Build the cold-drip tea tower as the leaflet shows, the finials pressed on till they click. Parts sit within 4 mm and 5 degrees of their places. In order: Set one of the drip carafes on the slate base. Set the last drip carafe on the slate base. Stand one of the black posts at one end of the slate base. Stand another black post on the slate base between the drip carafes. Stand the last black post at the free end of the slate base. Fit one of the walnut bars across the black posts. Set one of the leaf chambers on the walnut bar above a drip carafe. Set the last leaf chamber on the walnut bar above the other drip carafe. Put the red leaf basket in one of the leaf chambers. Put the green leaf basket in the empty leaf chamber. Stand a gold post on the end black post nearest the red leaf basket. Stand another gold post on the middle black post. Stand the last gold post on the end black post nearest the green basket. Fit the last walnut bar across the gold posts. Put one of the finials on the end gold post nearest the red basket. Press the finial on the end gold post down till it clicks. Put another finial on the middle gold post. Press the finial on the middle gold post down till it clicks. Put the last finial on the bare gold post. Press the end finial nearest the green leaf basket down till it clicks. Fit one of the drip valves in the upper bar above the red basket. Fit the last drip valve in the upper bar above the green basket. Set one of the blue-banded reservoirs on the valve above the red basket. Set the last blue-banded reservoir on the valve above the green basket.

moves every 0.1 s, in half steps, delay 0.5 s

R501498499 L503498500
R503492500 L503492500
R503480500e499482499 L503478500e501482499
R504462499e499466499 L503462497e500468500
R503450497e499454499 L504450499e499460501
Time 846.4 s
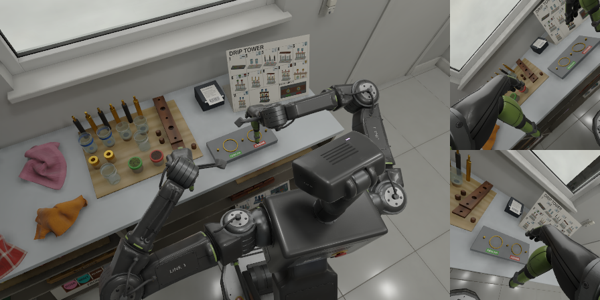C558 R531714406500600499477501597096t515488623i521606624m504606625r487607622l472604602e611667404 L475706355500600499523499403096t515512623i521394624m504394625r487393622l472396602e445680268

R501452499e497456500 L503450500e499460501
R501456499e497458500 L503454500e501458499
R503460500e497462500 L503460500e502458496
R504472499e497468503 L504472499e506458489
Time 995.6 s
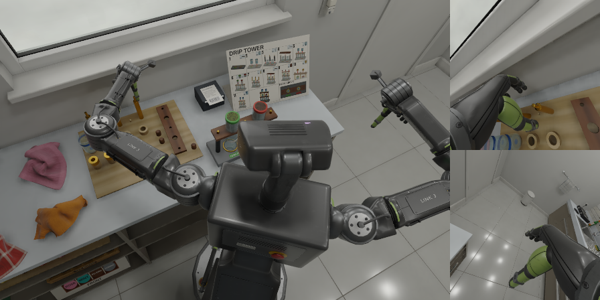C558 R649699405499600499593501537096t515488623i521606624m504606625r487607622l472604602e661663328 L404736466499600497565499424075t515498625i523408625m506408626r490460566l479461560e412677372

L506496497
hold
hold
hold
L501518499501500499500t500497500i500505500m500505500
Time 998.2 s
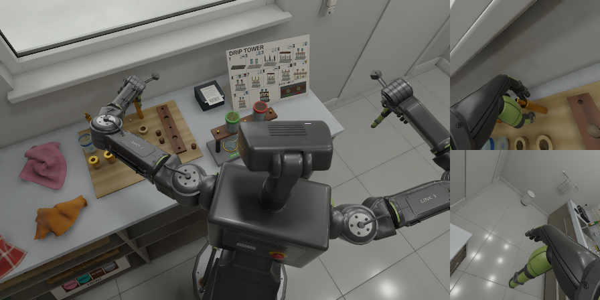C558 R649699405499600499593501537096t515488623i521606624m504606625r487607622l472604602e661663328 L405752466498600499565500424032t515481625i524433625m506435626r490460566l479461560e414680374

Li500505500
Lt500496499i500502500m500502499
Lt501489498i499502499m499505498r500500499l500500499
Lt501483496i498504498m499508497r500500497l500500497
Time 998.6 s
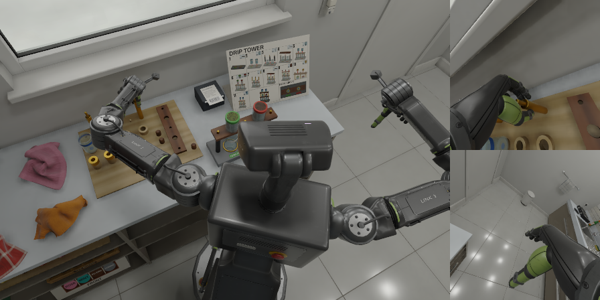C558 R649699405499600499593501537096t515488623i521606624m504606625r487607622l472604602e661663328 L405752466498600499565500424019t515474625i524439625m506442626r490460566l479461560e414680374

Li498505498l501500497
Lt501486496i499507497r500500497
Lr500500497l501499497
hold
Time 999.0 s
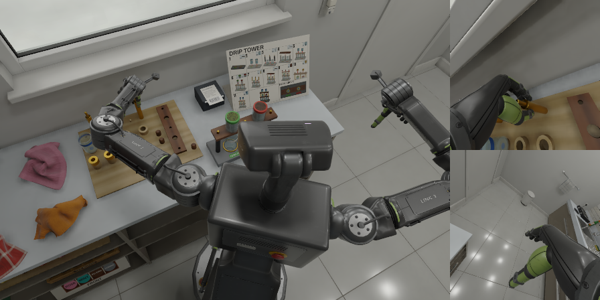C558 R649699405499600499593501537096t515488623i521606624m504606625r487607622l472604602e661663328 L405752466498600499565500424017t515474625i524443626m507443626r490460566l479461560e414680374

Lr500500497
Lr500500497l500500498
L503494497
L506484497r500499497l500500498
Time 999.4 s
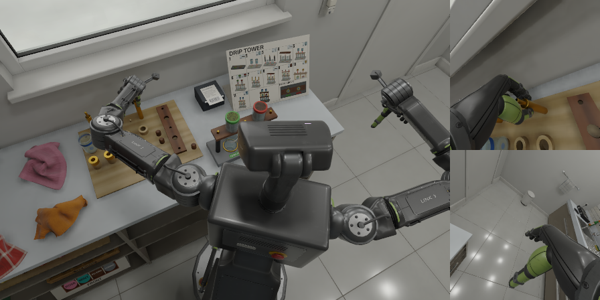C558 R649699405499600499593501537096t515488623i521606624m504606625r487607622l472604602e661663328 L405752466498600499565500424014t515472625i523442626m506443626r490460563l479461557e414680374

L511472498
L530456494501502499500
L553442489500506500500t500486497r499499499l500499499
L580436486500508500500t500485496i498507498
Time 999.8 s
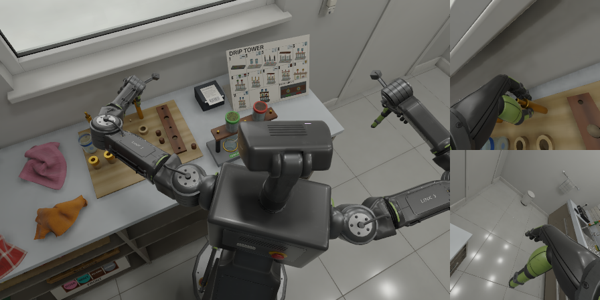C558 R649699405499600499593501537096t515488623i521606624m504606625r487607622l472604602e661663328 L405752466498600499565500424014t515472625i524442625m506443626r491460559l479460554e414680374

L600440484500510500500t501483495i498508497m500508496r499499499
L612442483500512500500t501482495i498509497m500509496r500499499l500499499
L618444484500512500500e513484520
L618444484500512500500r500499499e517478525
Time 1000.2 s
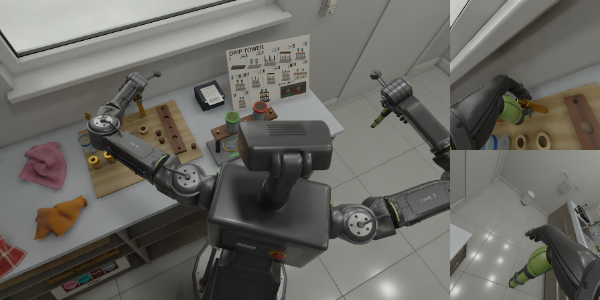C558 R649699405499600499593501537096t515488623i521606624m504606625r487607622l472604602e661663328 L411744466498600499564501423014t515472625i524442625m506443626r490459557l479460552e413678372

L618446484499512499500e523476531
L618446481499512499500
L618444481500512500500
L617446482500512500500
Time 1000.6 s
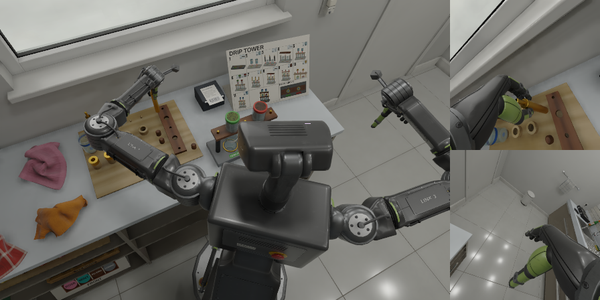C558 R649699405499600499593501537096t515488623i521606624m504606625r487607622l472604602e661663328 L430734463498600500558501419014t515471625i524442625m506443626r490458556l478459551e412677372

L618448484500512500500
L618446484499512499500
L617444482499512499500e562462549
L615444481500510500500e569458548
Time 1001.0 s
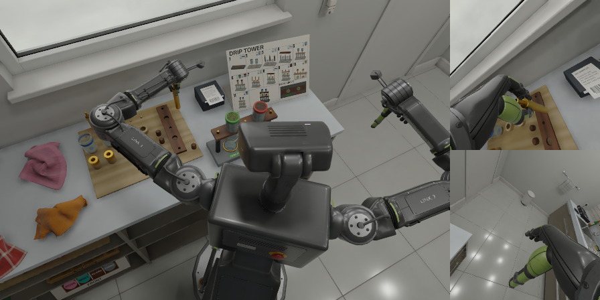C558 R649699405499600499593502537096t515488623i521606624m504606625r487607622l472604602e661663328 L455722459498600501551502414014t515471625i524442625m506443626r490457556l478458551e417672377

L615446481500512500500e575462546
L617448482500512500500e580466543
L615446483500512500500e586464538
L614446482500512500500e589464532
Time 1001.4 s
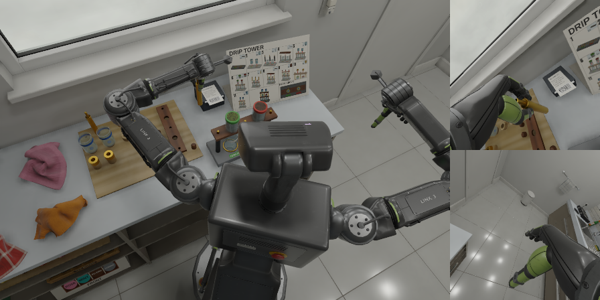C558 R650699405499600499593502537096t515488623i521606624m504606625r487607622l472604602e661663328 L481711456498600501544502410014t515471625i524442625m506443626r490457556l478458551e426667387

L614448482500512500500e592470526
L617454482500512500500e598472521
L618466481500512500500e601476515
L611486482501512499500e596488512
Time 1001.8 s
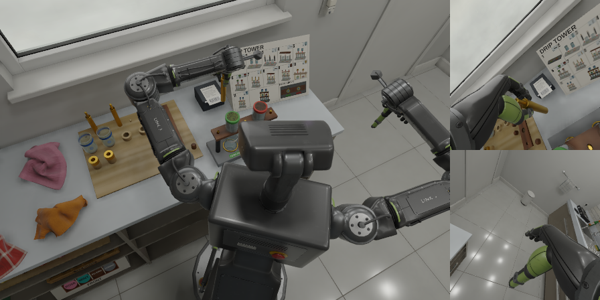C558 R650699405499600499593502537096t515488623i521606624m504606625r487607622l472604602e661663328 L506700452498600502536502407014t515471625i524442625m506443626r490457556l478458551e442659397

L603504484501510499500e587500509
L581518488501508499500e572510507
L557524491501506499500e552512504
L527516494
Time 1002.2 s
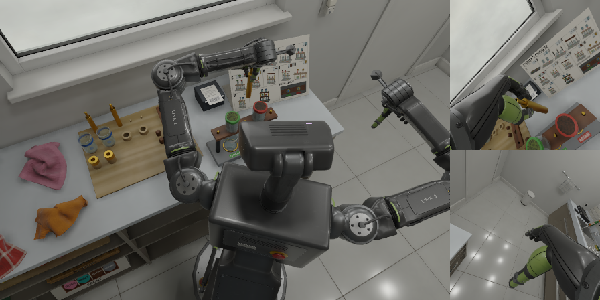C558 R650699405499600499593502537096t515488623i521606624m504606625r487607622l472604602e661663328 L531690449497600502528503404014t515471625i524442625m506443626r490457556l478458551e462651402

hold
L496498498
L497498497499502499500
hold
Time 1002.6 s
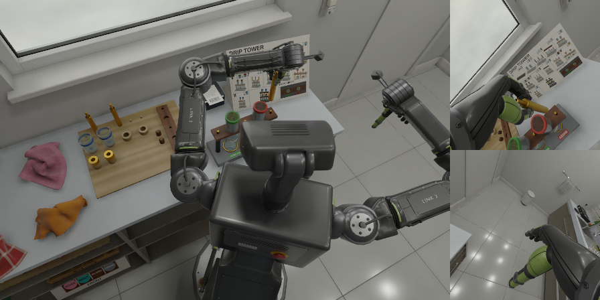C558 R650699405499600499593502537096t515488623i521606624m504606625r487607622l472604602e661663328 L552692446497600503521503402014t515471625i524442625m506443626r490457556l478458551e481650404

L499496499500500500500
L496500498
L494518497
L493538495
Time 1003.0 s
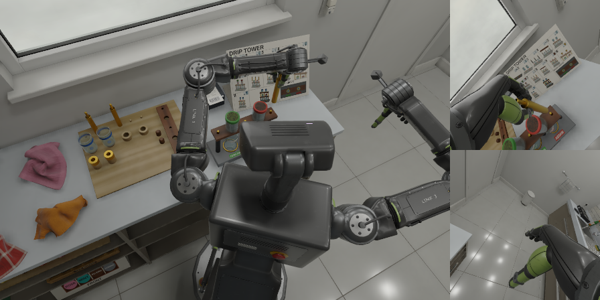C558 R650699405499600499593502537096t515488623i521606624m504606625r487607622l472604602e661663328 L554694446498600503520503402014t515471625i524442625m506443626r490457556l478458551e484651404

L493544495
L493540498
L496534498
L497528497
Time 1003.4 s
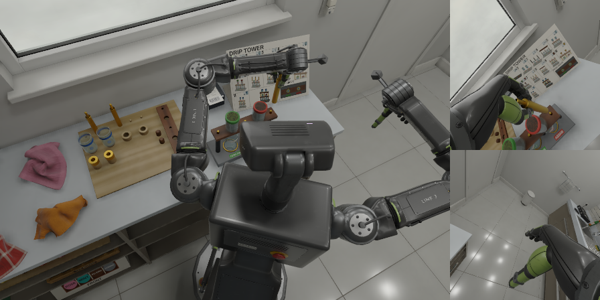C558 R650699405499600499593502537096t515488623i521606624m504606625r487607622l472604602e661663328 L554694446498600503520503402014t515471625i524442625m506443626r490457556l478458551e484651405

L497516497
L497504497
hold
hold
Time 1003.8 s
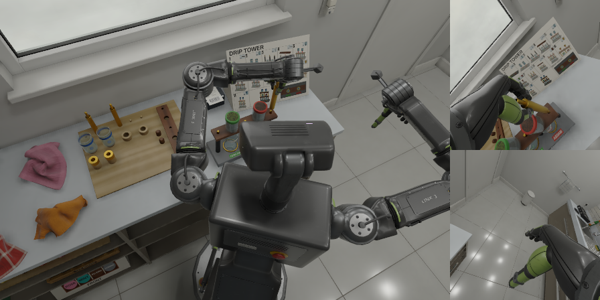C558 R650699405499600499593502537096t515488623i521606624m504606625r487607622l472604602e661663328 L554704445498600502519503402014t515471625i524442625m506443626r490457556l478458551e483656406

hold
hold
L496496498
L493498498
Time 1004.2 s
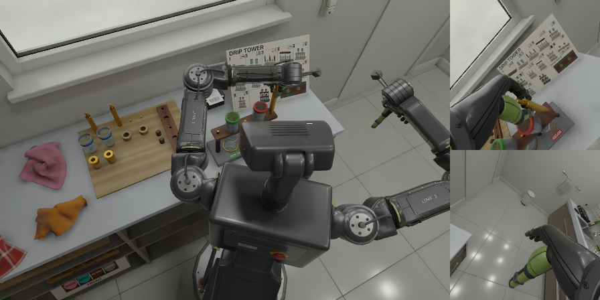C558 R650699405499600499593502537096t515488623i521606624m504606625r487607622l472604602e661663328 L554707445498600502519503402014t515471625i524442625m506443626r490457556l478458551e482658407

hold
Lt502483495i498510496
hold
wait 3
L499500499
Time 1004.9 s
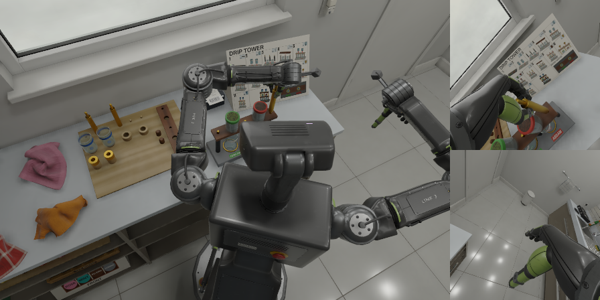C558 R650699405499600499593502537096t515488623i521606624m504606625r487607622l472604602e661663328 L553707445498600502519503402014t515471625i524442625m506443626r490457556l478458551e482659407

L499502499
L499506499
L499508499e503498500
L497508497
L496506498
L496508498
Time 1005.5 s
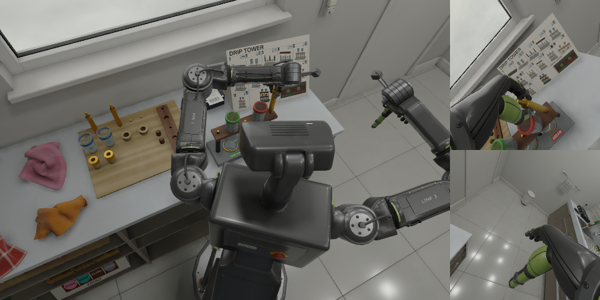C558 R650699405499600499593502537096t515488623i521606624m504606625r487607622l472604602e661663328 L553708445498600502519503402014t515472625i525443625m507443626r490457556l478458551e482659407

L497508497
L497506497
L499502499
L497500500
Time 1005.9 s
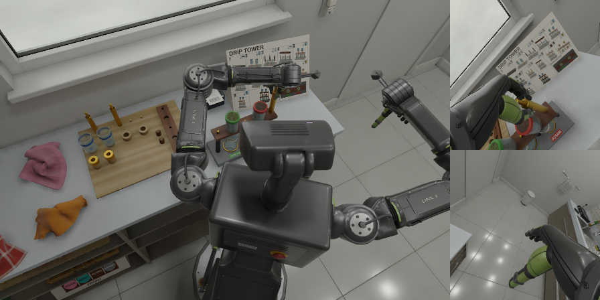C558 R650699405499600499593502537096t515488623i521606624m504606625r487607622l472604602e661663328 L554710445498600502519503402014t515472625i525443625m507443626r490457556l478458551e482659407

hold
L496500498
hold
hold
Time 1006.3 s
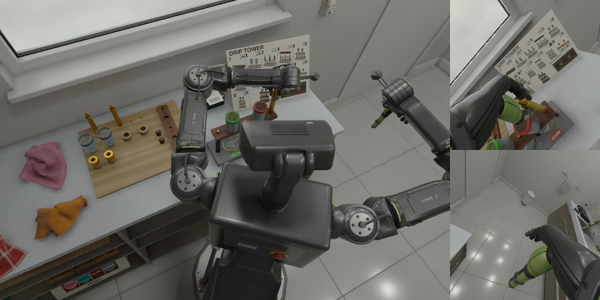C558 R650699405499600499593502537096t515488623i521606624m504606625r487607622l472604602e661663328 L553712445498600502519503402014t515472625i525443625m507444626r490457556l478458551e482660407

Lt502489497i498506498m500505497
L497498497t500498500i500501500m500501500
Lt500502500i500498500m500498500
L497494497t500503500i500496500m500496500
L499484499t500507499i500490499m500488499r500501501l500501501
L496470498t500518499i500478500m500476499r500501502
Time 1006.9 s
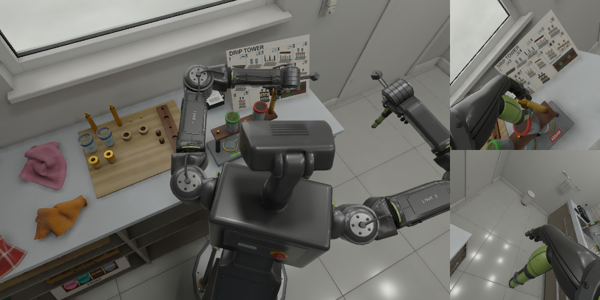C558 R650699405499600499593502537096t515488623i521606624m504606625r487607622l472604602e661663328 L553712445498600502519503402014t515472625i525443625m507444626r490457556l478458551e482660407

L487450498i500478500m500477499r500500505l500501504
L472438499500498500500t500510500i499485500m500485500r500501504l500501504
L446444501500494500500r500501507l501501506
L421462502500492500500t500499500e440482490
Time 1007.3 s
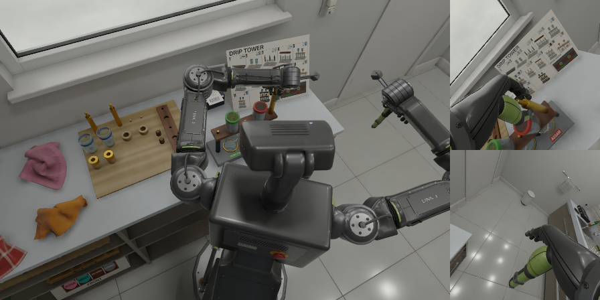C558 R650699405499600499593502537096t515488623i521606624m504606625r487607622l472604602e661663328 L553711445498600502519503402020t515475625i524440625m507441626r490457556l478458551e482660407

L395490504500490500500r500501505l500500503e416494488
L377514505500488500500r500500502l500500502e399510485
L368526505500486500500e395522480
L368530505499486501500e396528473
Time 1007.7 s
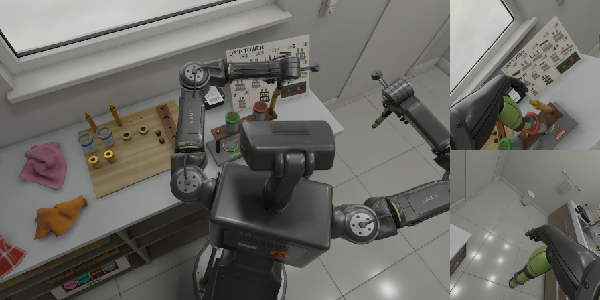C558 R650699405499600499593502537096t515488623i521606624m504606625r487607622l472604602e661663328 L548700446498600502521503402059t515491624i524417625m507416625r490459561l478460555e477655406

L368530505499486501500e402526465
L370528503500488500500e406526456
L370526503500488500500e407528449
L368528505497486500500e414532446
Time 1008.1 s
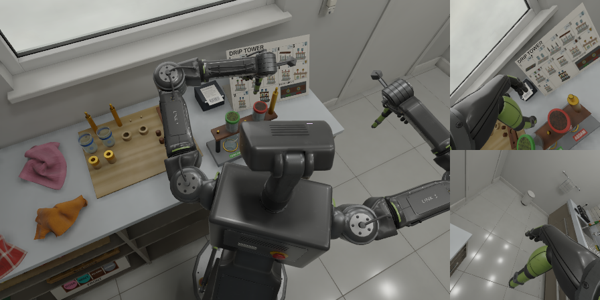C558 R650699405499600499593502537096t515488623i521606624m504606625r487607622l472604602e661663328 L527700447498600503528503404058t515490624i524417625m507416625r490460566l478461559e462654404

L368530505499486501500e422532442
L371530505500486500500e429530438
L371528505500488500500e439526437
L371528505500488500500
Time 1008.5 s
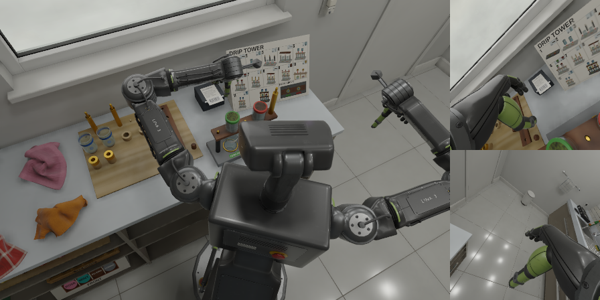C558 R650699405499600499593502537096t515488623i521606624m504606625r487607622l472604602e661663328 L499707448498600502537502407058t515490624i524417625m507416625r490459566l478461559e440660396

L371528505500486500500
L371528505501486501500
L371528505500486503500
L370528503499486501500
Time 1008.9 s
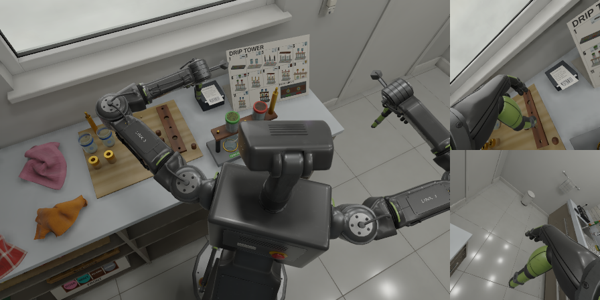C558 R650699405499600499593502537096t515488623i521606624m504606625r487607622l472604602e661663328 L471714450498600500547501412058t515490624i524417625m507416625r490459566l478461559e422667383

L370528503500486500500
L371528505501488501500
L372526503501488501500
L372526503500486500500
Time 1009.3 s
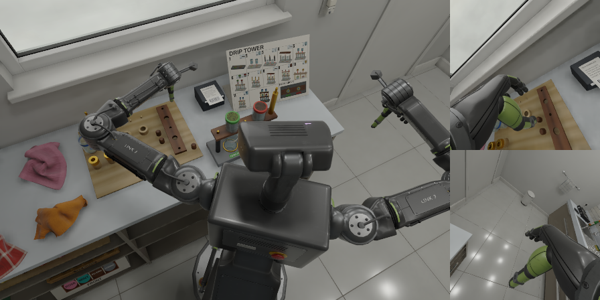C558 R649699405499600499593502537096t515488623i521606624m504606625r487607622l472604602e661663328 L443720451498600500555501416058t515490624i524417625m507416625r490459566l478461559e411673370

L377526505500486500500
L382526505501488501500
L401520504501490501500
Re499498501 L426514503501492501500e506494516
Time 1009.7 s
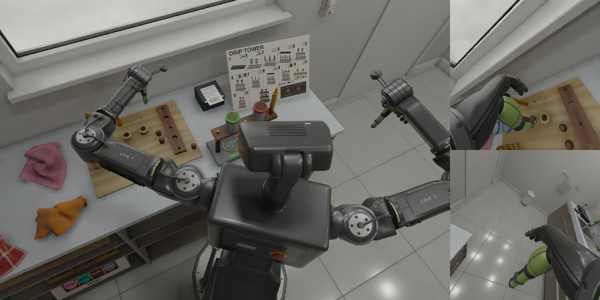C558 R649699405499600499593502537096t515488623i521606624m504606625r487607622l472604602e661663328 L411728453498600498564500423058t515490624i524417625m507416625r490459566l478461559e406677360

L460506501
hold
hold
hold
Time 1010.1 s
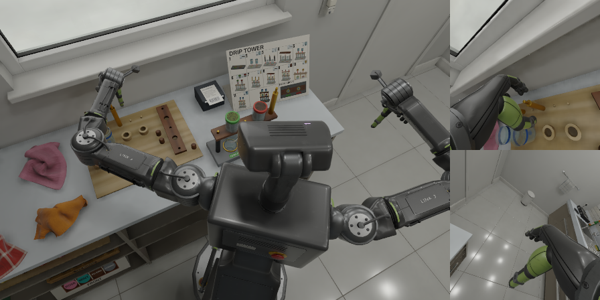C558 R649699405499600499593501537096t515488623i521606624m504606625r487607622l472604602e661663328 L388734454499600497570499428058t515490624i524417625m507416625r490459566l478461559e406678360

hold
hold
L504496499
L507496499
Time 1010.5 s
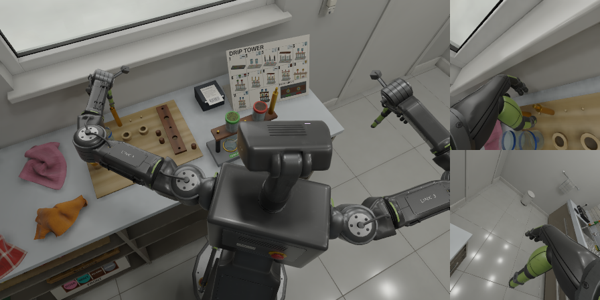C558 R649699405499600499593502537096t515488623i521606624m504606625r487607622l472604602e661663328 L380735455498600497571499430058t515490624i524417625m507416625r490459566l478461559e407677362

hold
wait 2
L502520496501498499500t500494500i500505500m500505500
L503544497
L501556499503500500500i500505500m500505500
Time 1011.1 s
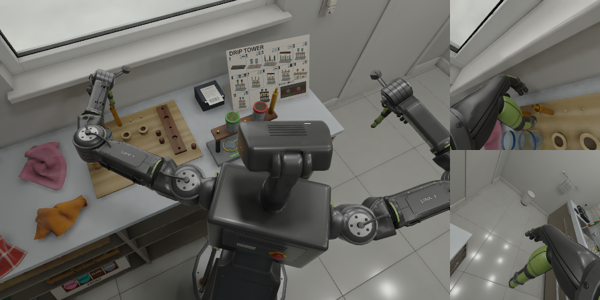C558 R649699405499600499593501537096t515488623i521606624m504606625r487607622l472604602e661663328 L381735455498600498571500430058t515490624i524417625m507416625r490459566l478461559e407677362

L501556499t500496500i500505500m500505500
L500546497t500496500i500505500m500505500
L501532499i500505500m500505500
L503518497t500496500i500504500m500505500
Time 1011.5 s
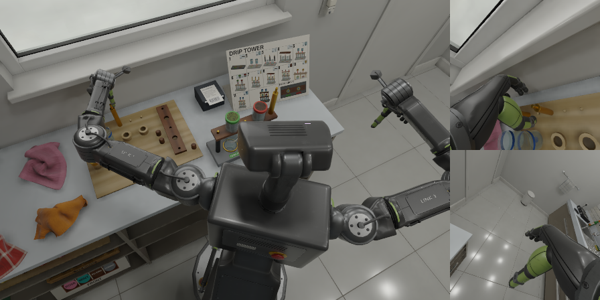C558 R649699405499600499593501537096t515488623i521606624m504606625r487607622l472604602e661663328 L381739455499600498572500431054t515487624i524419625m507418625r490459566l478461559e407678362

L502508496t500496500i500504500m500505500
Li500504500m500505500
L501498499t500496500i500504500m500505500
Lt500496500i500504500m500505500
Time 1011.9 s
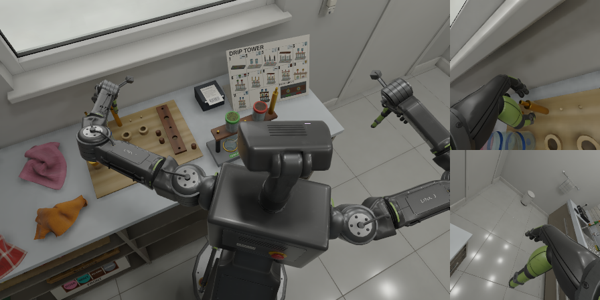C558 R649699405499600499593501537096t515488623i521606624m504606625r487607622l472604602e661663328 L381749455499600499572500430043t515482624i524425625m507424625r490459566l478461559e408680364

Lt500496500i500504500m500505500
Lt500496500i500504500m500505500
Lt500496500i500504500m500505500
Lt500496500i500504500m500505500
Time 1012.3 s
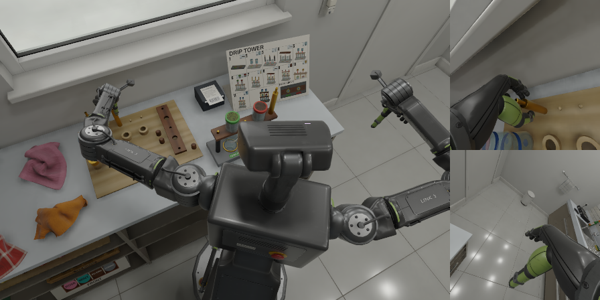C558 R649699405499600499593501537096t515488623i521606624m504606625r487607622l472604602e661663328 L381752455499600499572500430033t515478624i524430625m507430625r490459566l478461559e408680365

Lt500496500i500504500m500506500
Lt499501500i500504500m500501500
Li500505500
Li500505500
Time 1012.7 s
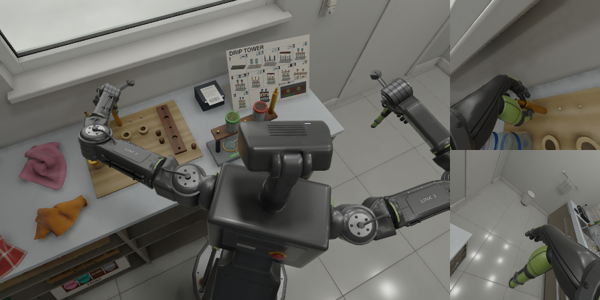C558 R649699405499600499593501537096t515488623i521606624m504606625r487607622l472604602e661663328 L381752455499600499572500430024t515474624i524435625m507436625r490459566l478461559e409680365

Li500505500
Lt500497500i500501500m500502500
Lt501491498i499501499m499504498
Lt501489498i499502499m499505498r500500497l501500497
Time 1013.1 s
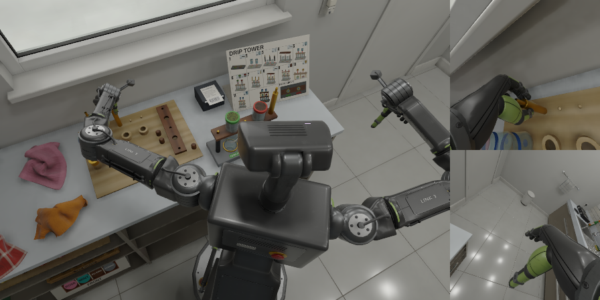C558 R649699405499600499593501537096t515488623i521606624m504606625r487607622l472604602e661663328 L381752455499600499572500430018t515473625i524439625m507440626r490459566l478461559e409680365

Lt501489497i499504498
Lt501489497i499505498m500506497r500500497
Lt501489497r500500497l501500498
L502496496l500500498
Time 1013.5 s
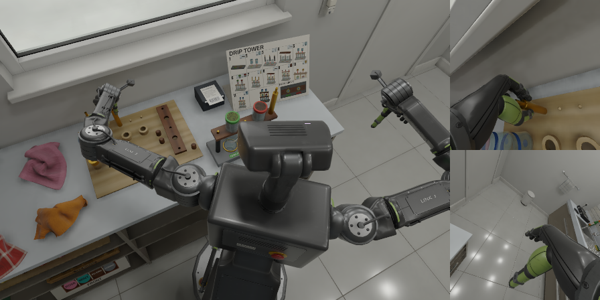C558 R649699405499600499593501537096t515488623i521606624m504606625r487607622l472604602e661663328 L381752455499600499572500430017t515474625i524443626m507440626r490459566l478461559e409680365

L502494496r500500497l500500498
Lr500500497l500500498
hold
Lr500499497l500499498
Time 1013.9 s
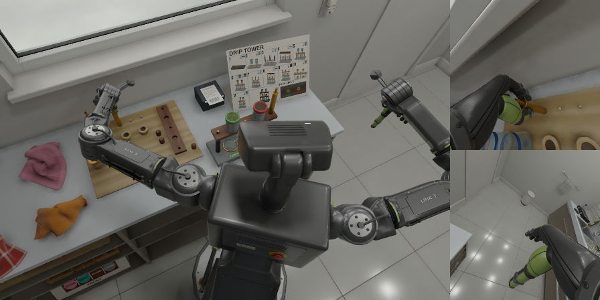C558 R649699405499600499593501537096t515488623i521606624m504606625r487607622l472604602e661663328 L381753455499600499572500430015t515471624i524443625m506440626r490460563l479461557e409680365

hold
L503490497
L506478497r499499499l500499499
L519462494500502500500
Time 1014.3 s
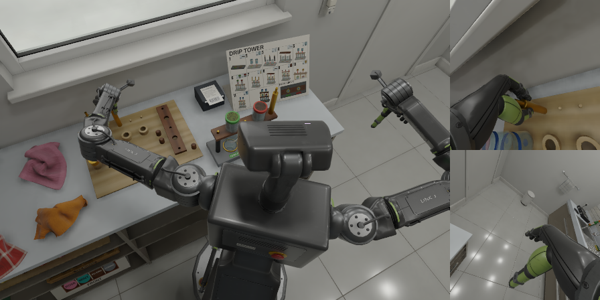C558 R649699405499600499593501537096t515488623i521606624m504606625r487607622l472604602e661663328 L381752455499600499572500430015t515471624i523443625m506440625r490460560l479460554e408680364

L539448492500506500500
L564442487500508500500t500487496i499505498m500507497r500499499l500499499
L590438485500512500500t500486496i499506498
L604440483500514500500t500484496i499507498m499508497r500499499
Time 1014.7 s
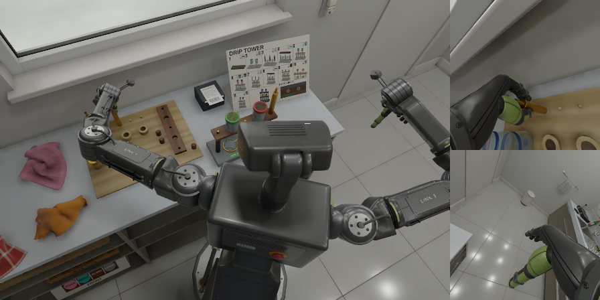C558 R649699405499600499593501537096t515488623i521606624m504606625r487607622l472604602e661663328 L381752455499600499572500430015t515471624i523443625m506440625r490459557l479459552e408680364

L611444482500514500500
L615446481499516499500t501485496
L615446481499516499500m500509496
L615446481499516499500
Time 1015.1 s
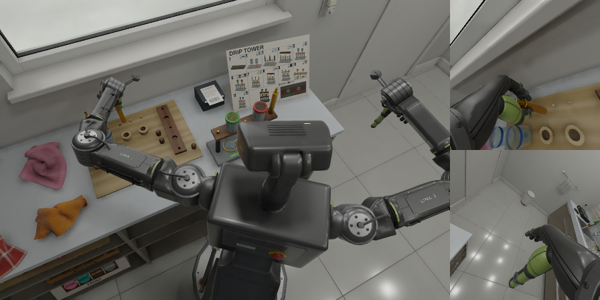C558 R649699405499600499593501537096t515488623i521606624m504606625r487607622l472604602e661663328 L391741453498600499568501427014t515471624i523443625m507440625r490458556l478458551e406679359

L615446481500516500500
Re500502500 L617446479500516500500e513482532
L617446482497518500500
L614444482497516500500
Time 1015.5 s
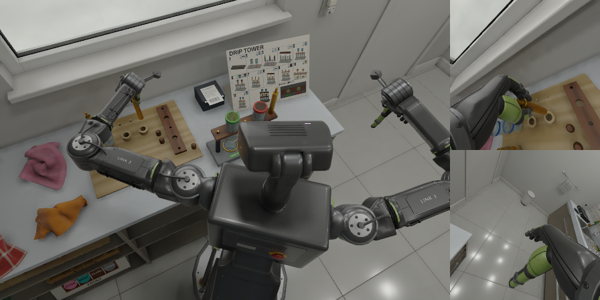C558 R649699405499600499593502537096t515488623i521606624m504606625r487607622l472604602e661663328 L415730449498600500560501420014t515470624i524444625m506440626r490457556l478458551e405678356

L615448481499516499500
L615446481500516500500
L615446481500516500500e541458560
L615446481499516499500
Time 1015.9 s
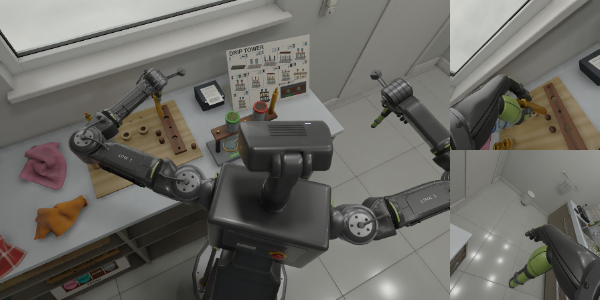C558 R649699405499600499593501537096t515488623i521606624m504606625r487607622l472604602e661663328 L439718445498600501550502414014t515470624i524444625m506440626r490457556l478458551e406676360

L613446481499516499500
L613446481500516500500
L613446481500516500500
L613452481500516500500e576452553
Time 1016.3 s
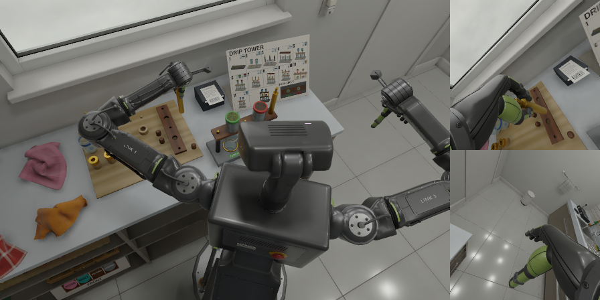C558 R649699405499600499593501537096t515488623i521606624m504606625r487607622l472604602e661663328 L467706441498600501539502408014t515470624i524444625m506440626r490457556l478458551e414668373

L615460481500516500500e580454549
L613474481500516500500e582464544
L607494480500516500500e580476540
L591512484501514499500
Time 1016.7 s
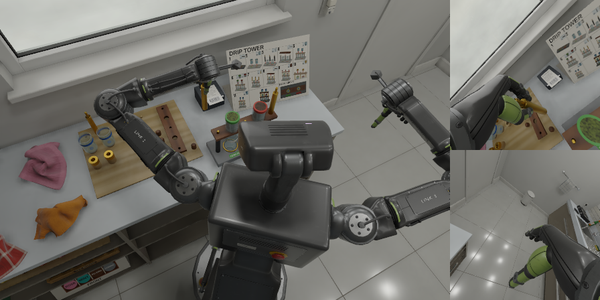C558 R650699405499600499593502537096t515488623i521606624m504606625r487607622l472604602e661663328 L488696438498600502529502404014t515470624i524444625m506440626r490457556l478458551e423662383

L570524487501510499500
L541524492499506499500
L516510496
L500500497
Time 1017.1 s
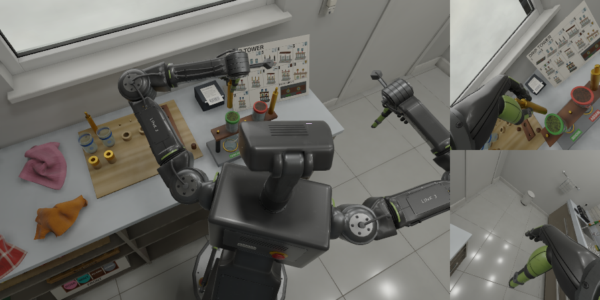C558 R650699405499600499593502537096t515488623i521606624m504606625r487607622l472604602e661663328 L513690434497600502518502402014t515470624i524444625m506440626r490457556l478458551e440652394

L497498497501500499500
L497498497
hold
hold
